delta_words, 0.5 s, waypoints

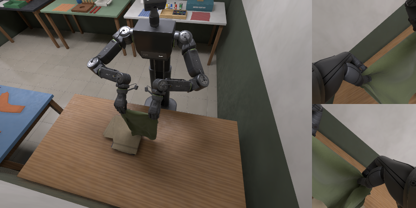R -222 733 456, 2 98 -21, -24 -20 -95, 2, tips 14 29 105, 14 44 106, 4 43 105, -10 38 102, -23 40 92. L -56 734 414, -12 98 -19, 24 21 95, 2, tips 14 -24 105, 19 -40 105, 2 -39 105, -11 -39 102, -23 -40 92. Base. Camera 1045, -3 82 57, 100 4 0

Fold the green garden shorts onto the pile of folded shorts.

R left 1 up 1 away 1 tipaway 0 close 2t501524490i502485494m500494497r500498499l500500500 L left 1 up 1 close 2t501473490i497512494m502506497r500501500l500500500 B503389498
